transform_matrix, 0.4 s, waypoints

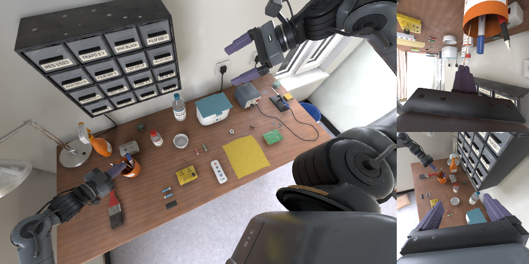R 344 -414 509, 66 42 -63, 69 -68 26, 94. L 551 6 188, 7 -90 -43, 99 1 15, 1. Base. Camera 198 -51 808, 28 -37 -89, -80 -60 0
right matrix: 0.313 0.688 0.655 0.344 0.605 -0.676 0.421 -0.414 0.732 0.265 -0.627 0.509; gripper: 0.094
left matrix: 0.131 0.989 0.071 0.551 0.435 0.007 -0.900 0.006 -0.891 0.149 -0.429 0.188; gripper: 0.001
base: 0.000 0.000 0.000

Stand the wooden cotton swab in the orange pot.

left matrix: 0.131 0.989 0.071 0.553 0.435 0.007 -0.900 0.007 -0.891 0.149 -0.429 0.140; gripper: 0.000
